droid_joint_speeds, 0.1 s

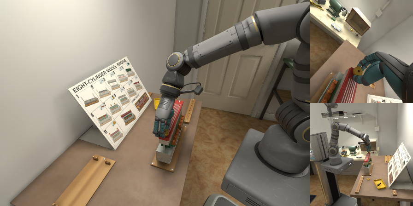R joints -34 11 -14 110 46 60 -102, 374 233 171, 0 -1 -100, -13 99 -1, 21, tips 13 22 104, 20 57 105, 6 55 104. Torso joints 536. Base. Camera 151 532 521, 55 -63 -54, -76 -65 -1

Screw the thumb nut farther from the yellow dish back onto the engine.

[-0.13, -0.49, 0.26, 0.53, -0.84, -1.23, 2.30, 0.92, 0.000, 0.000, 0.000, 0.000, 0.000, 0.000, -0.007, 0.012, 0.009, 0.000, 0.000, 0.000, 0.00]
